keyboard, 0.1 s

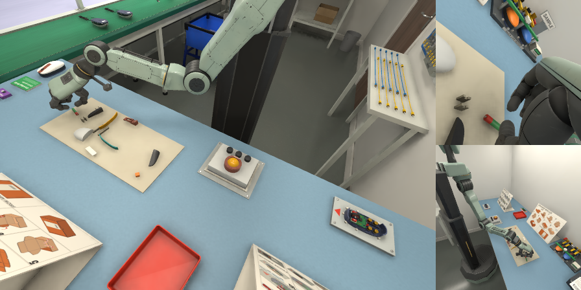R -515 582 631, -29 94 20, -77 -10 -62, 7, tips 22 38 129, 24 75 131, 8 53 90, -13 49 80. Base. Camera 621, 9 76 64, 99 -11 0

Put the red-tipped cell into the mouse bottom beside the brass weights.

> f4 s1
